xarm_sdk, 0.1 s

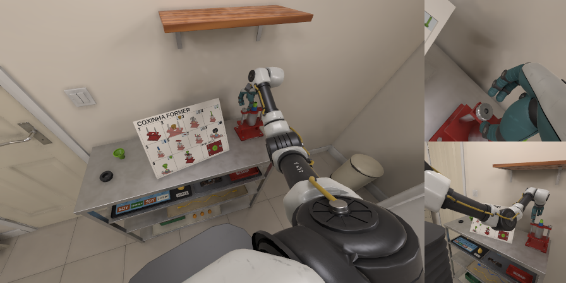R 594 -510 216, 0 1 -100, 100 4 0, 39, tips 15 20 124, 24 74 125, 6 74 126, -10 40 66, -22 39 60. Base. Head -27 48. Camera 63 -42 698, 59 -30 -75, -45 -89 0
arm.set_servo_cartesian([593.7, -509.9, 216.5, 179.9, -0.4, 92.2])
arm.set_gripper_position(343)
arm.move_thumb(15.0, 20.0, 124.5)
arm.move_index(23.9, 73.6, 125.3)
arm.move_middle(6.4, 73.8, 125.6)
arm.move_ring(-9.9, 40.2, 66.2)
arm.move_little(-21.6, 39.2, 59.7)
base.move(0.0, 0.0, 0.0)
head.move(-27.0, 48.0)

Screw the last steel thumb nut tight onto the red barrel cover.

arm.set_servo_cartesian([592.9, -509.0, 211.3, 179.9, -0.4, 92.2])
arm.set_gripper_position(288)
arm.move_thumb(15.0, 25.0, 124.4)
arm.move_index(23.9, 68.6, 125.3)
arm.move_middle(6.4, 67.8, 125.6)
arm.move_ring(-9.9, 39.9, 66.4)
arm.move_little(-21.4, 39.3, 59.7)
base.move(0.1, 0.0, 0.0)
